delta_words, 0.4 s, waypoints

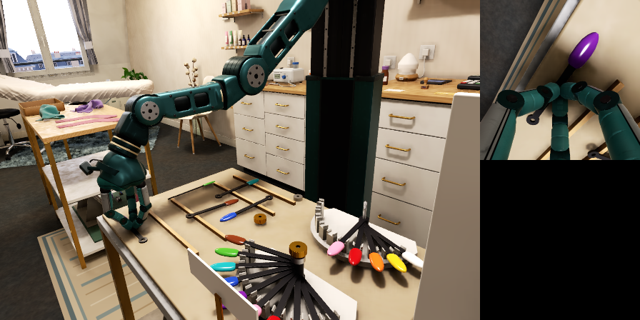R -257 348 581, 0 100 0, 73 0 68, 0, tips 0 -9 153, 8 4 153, -6 4 152. Base. Camera 377, -2 35 93, 100 6 0

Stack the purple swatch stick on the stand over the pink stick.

R right 1 up 11 tipaway 0 close 1t500510495i487493492m511493493 B500500500
